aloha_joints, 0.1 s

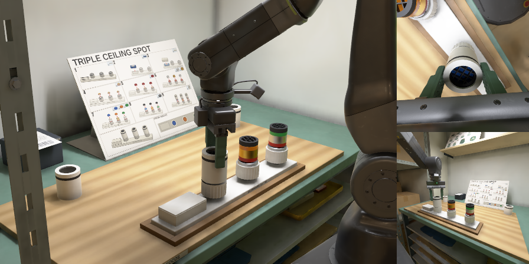R joints -25 18 108 0 54 141, 404 87 137, 0 0 -100, -89 45 0, 55. Torso joints 469. Base. Camera -293 792 574, 68 -64 -36, -68 -73 1
[-0.432, 0.319, 1.881, 0.002, 0.940, 2.464, 0.50, 0.469, 0.000, 0.000, 0.000]

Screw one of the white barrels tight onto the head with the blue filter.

[-0.435, 0.323, 1.883, 0.001, 0.933, 2.820, 0.63, 0.468, 0.000, 0.000, 0.000]
